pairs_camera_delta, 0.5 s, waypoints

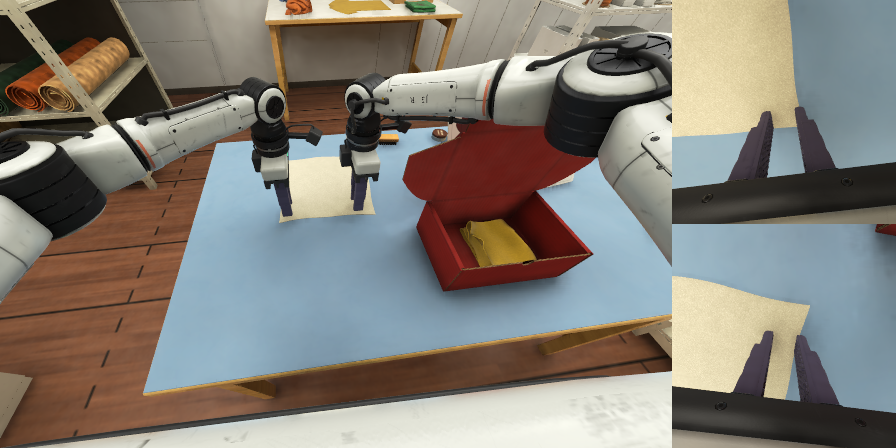R 54 -60 627, 0 63 78, 13 77 -62, 28. L -123 -46 615, 0 63 78, 14 77 -62, 29. Base. Head -6 52. Camera 487, 0 -62 -78

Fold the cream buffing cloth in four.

R: position x=+0 y=+11 z=+17 rotation rx=+0.4 ry=-0.1 rz=-0.1 | L: position x=+0 y=+13 z=+17 rotation rx=+0.3 ry=+0.1 rz=+0.2 | base forward=+0 left=+0 turn_left=+0.0
